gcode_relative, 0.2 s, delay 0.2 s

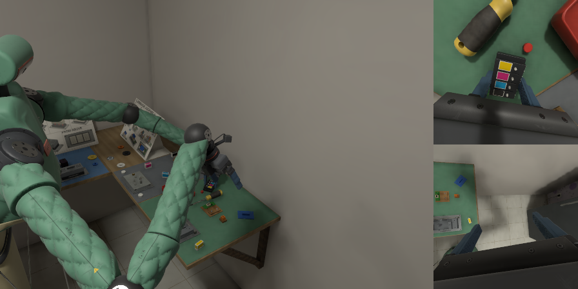R 720 -408 495, 48 -12 -87, 32 -90 30, 110. L 925 190 21, 0 1 -100, -71 70 0, 53. Base. Camera 285 -1253 1177, 37 79 -49, 92 -40 4

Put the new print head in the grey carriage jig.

T1 G91 G1 X-0.4 Y0.0 Z0.2
T2 G91 G1 X-4.2 Y-2.9 Z40.8 A-0.6 B-0.9 C0.7 S43.3
